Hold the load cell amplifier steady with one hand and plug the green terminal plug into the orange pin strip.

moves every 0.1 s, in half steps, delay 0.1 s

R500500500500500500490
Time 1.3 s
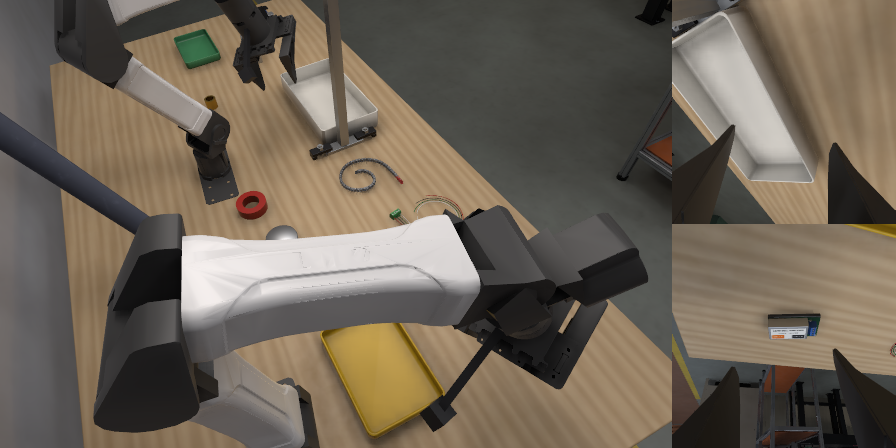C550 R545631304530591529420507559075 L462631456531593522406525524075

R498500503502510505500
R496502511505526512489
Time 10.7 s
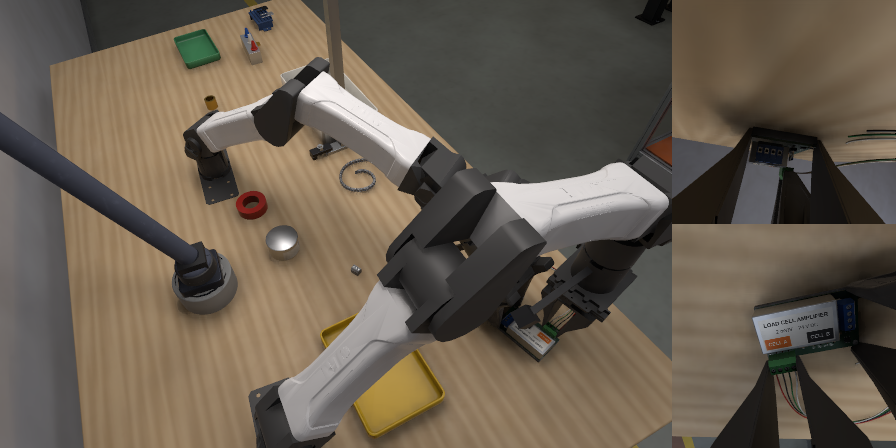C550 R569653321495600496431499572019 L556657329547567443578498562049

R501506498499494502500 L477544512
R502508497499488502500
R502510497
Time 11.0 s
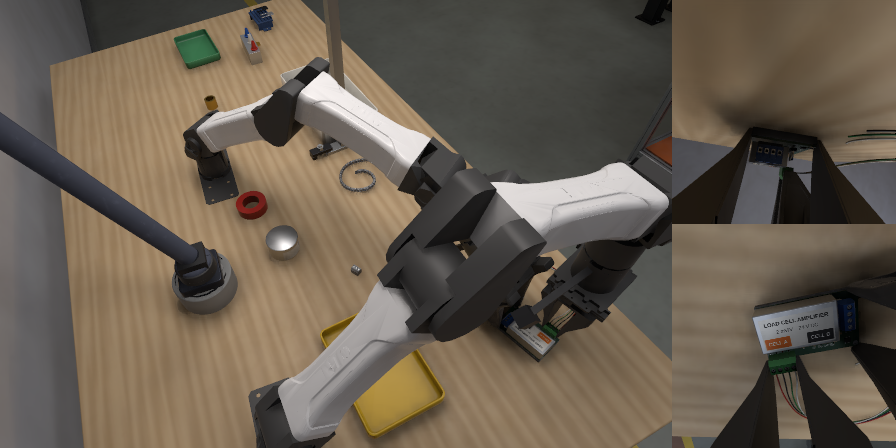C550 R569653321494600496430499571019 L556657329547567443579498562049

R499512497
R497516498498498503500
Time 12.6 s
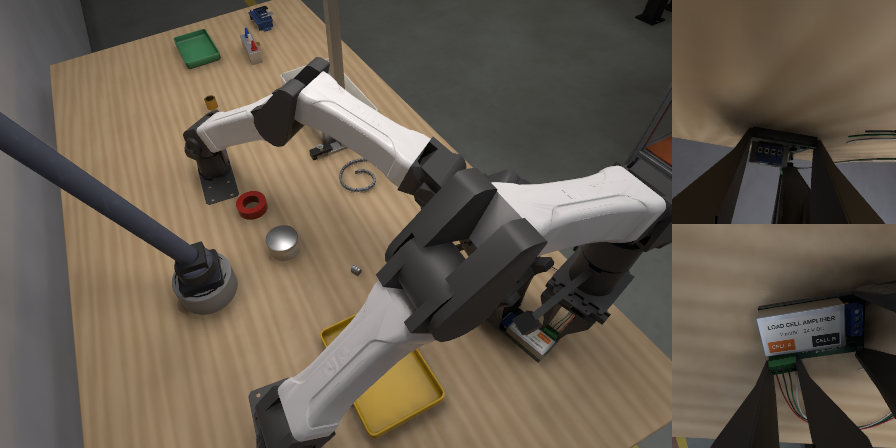C550 R569654321496600496428500569019 L556657329547567443579498562049

hold
R503490499499502497500
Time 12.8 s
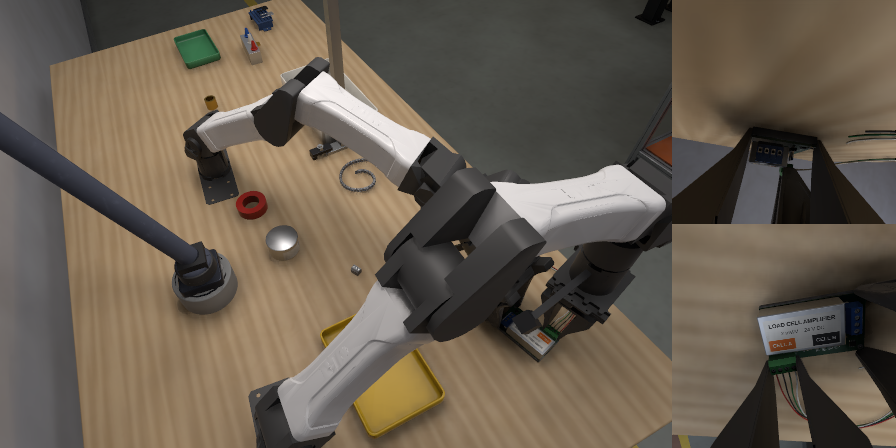C550 R569654321496600495428500570019 L556657329547567443579498562049

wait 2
R500494500501502498500
R500494500501504498500
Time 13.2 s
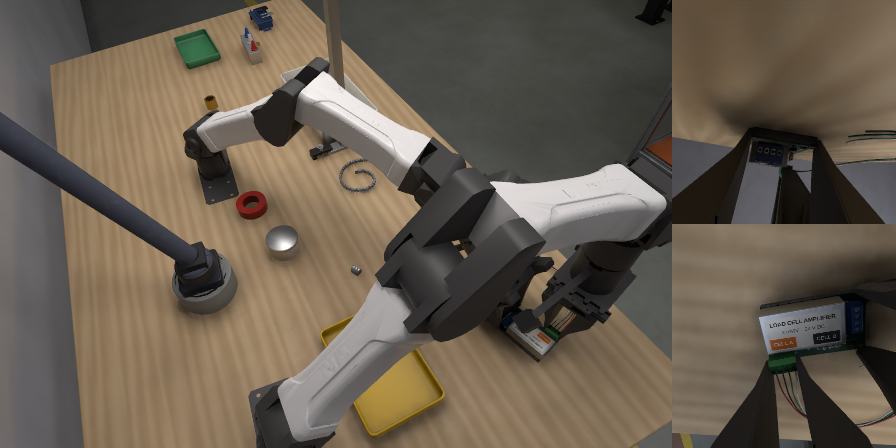C550 R570653320496600495429501570019 L556657329547567443579498562049

R498500503500504500500
R499504502499502502500
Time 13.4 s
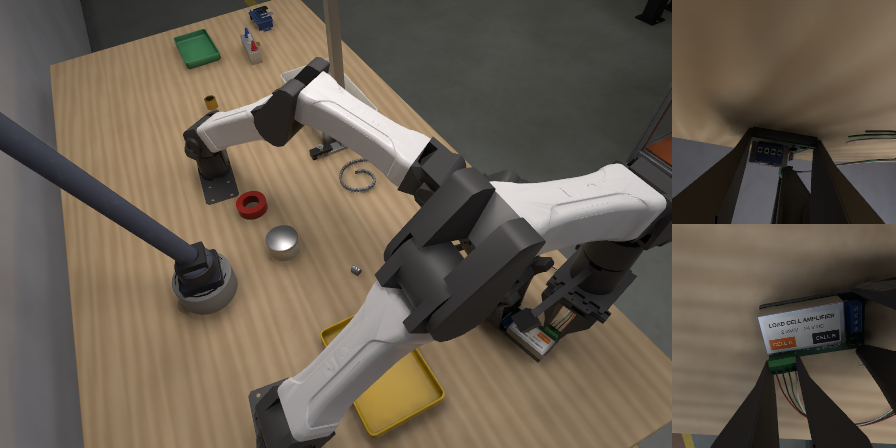C550 R569653321496600495430501571019 L556657329547567443579498562049

R499510497498502503500
R497518501
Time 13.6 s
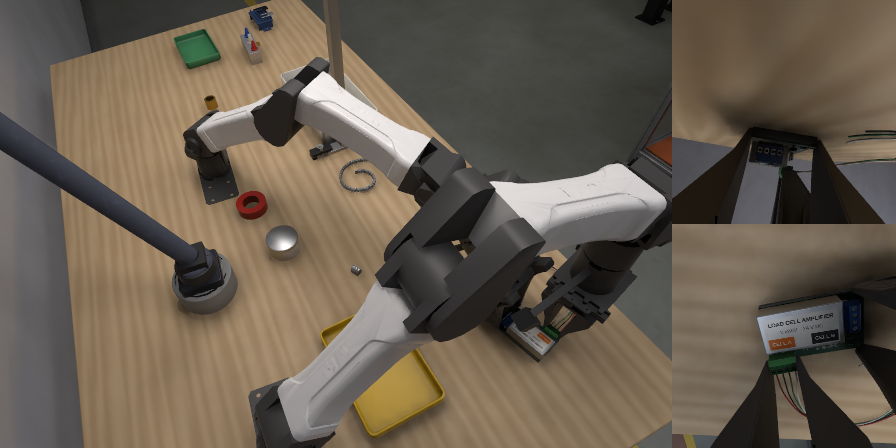C550 R569653320496600495430501571019 L556657329547567443579498562049

R496530500
R497536498498502503500
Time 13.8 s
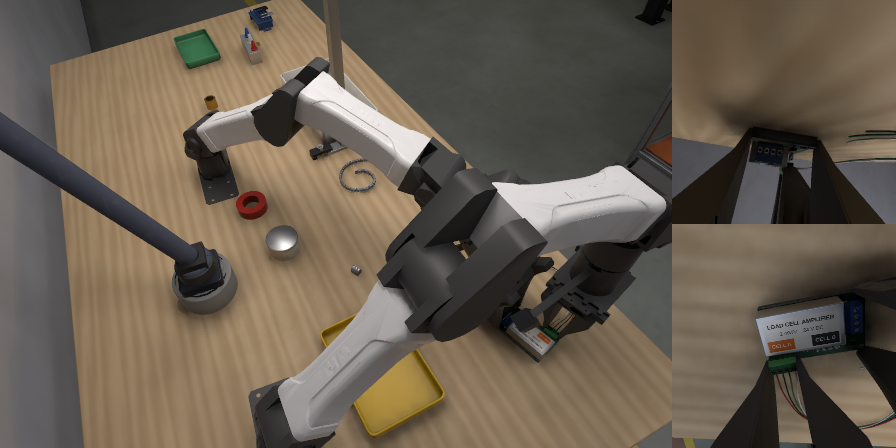C550 R569654321496600495430501571019 L556657329547567443579498562049

R497536498
hold
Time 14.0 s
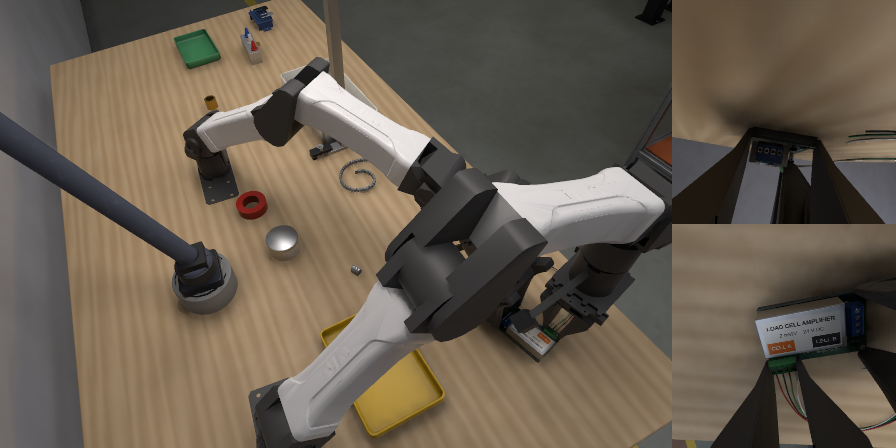C550 R569655321496600495430501572019 L556657329547567443579498562049

hold
R495546502499500506500
R495562502
R495574502500502509500
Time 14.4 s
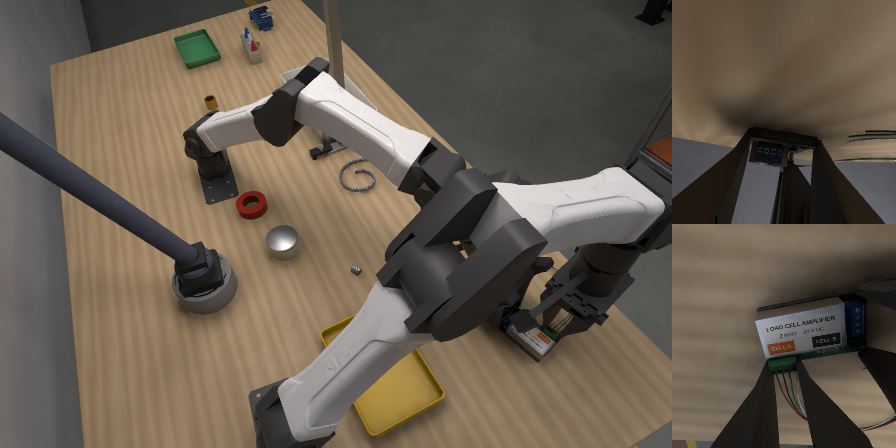C550 R569655321496600495430501572019 L556657329547567443579498562049

R495586502500502512500
R493598508
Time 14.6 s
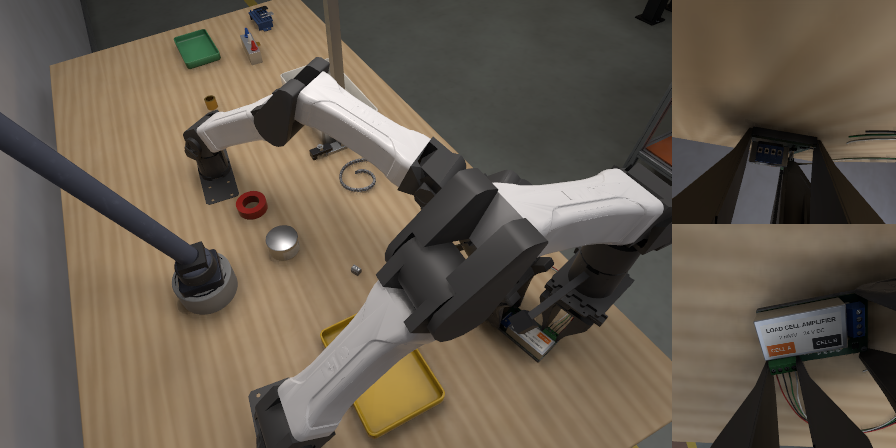C550 R569656321496600495431501572019 L556657329547567443579498562049

R492610509501500514500
R493622508501502514500
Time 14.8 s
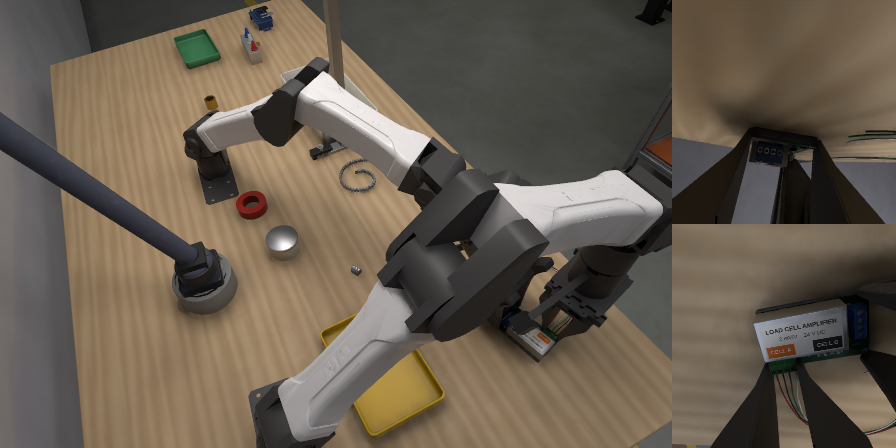C550 R569657321495600495430500572019 L556657329547567443579498562049

R490634513503502515500
R492636509
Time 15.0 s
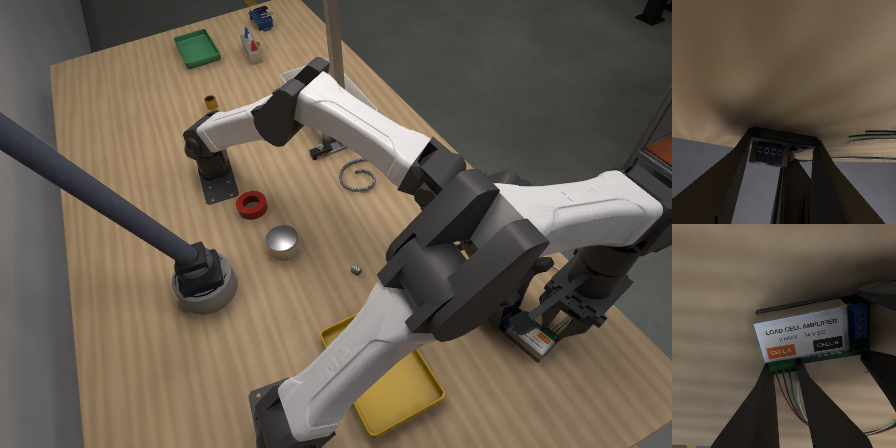C550 R569657321495600495430500572019 L556657329547567443579498562049

hold
hold
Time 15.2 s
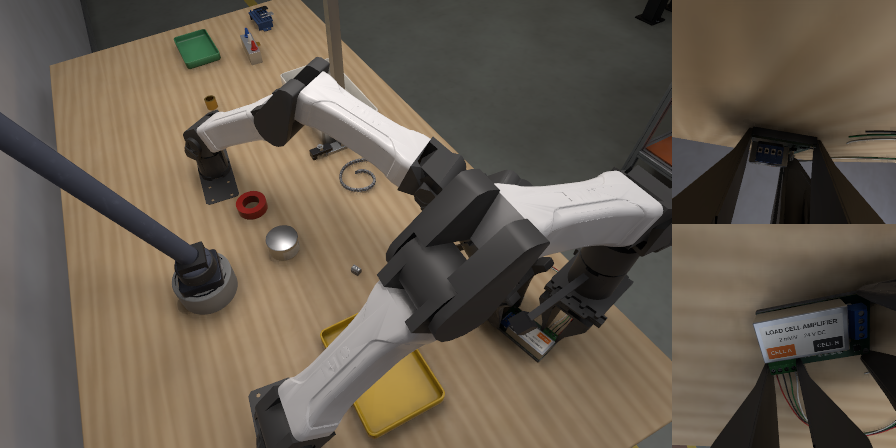C550 R569657321495600495431500572019 L556657329547567443579498562049

R492610509502502513500
R494586506501502510500
R496560507502500508500
R497534505502500505500
R498508503501500503500
R500488500
R501484498502502501500
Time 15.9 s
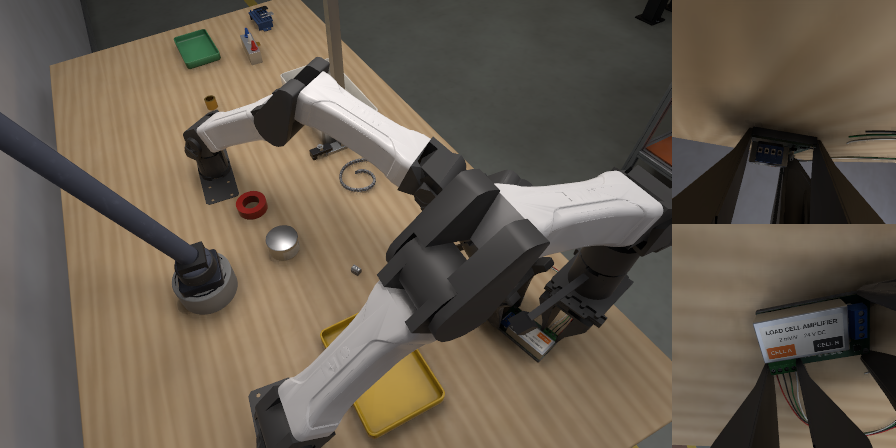C550 R569656320495600495431501572019 L556657329547567443579498562049

hold
L476546514510500515500
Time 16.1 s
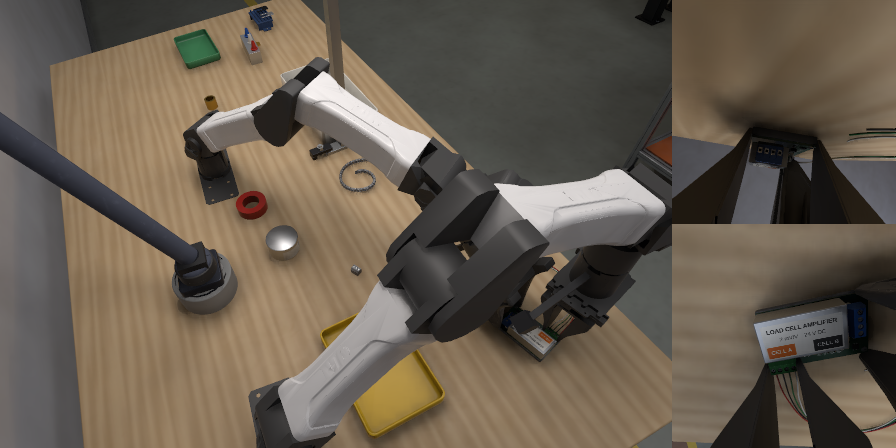C550 R570655320495600495431500572019 L557657329547567442579498562049

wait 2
R499502502500500500500
R499510502500500500517 L476546514508500514526
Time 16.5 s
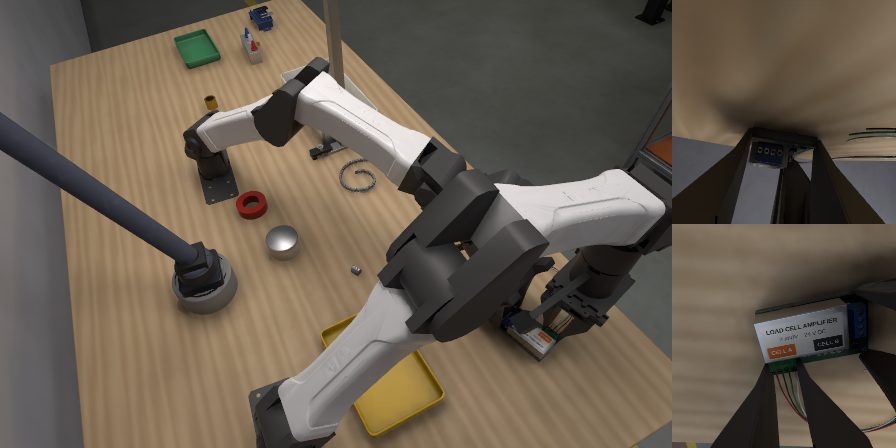C550 R569656321495600495431500572019 L557657329547567443579498562049

R498512499
hold
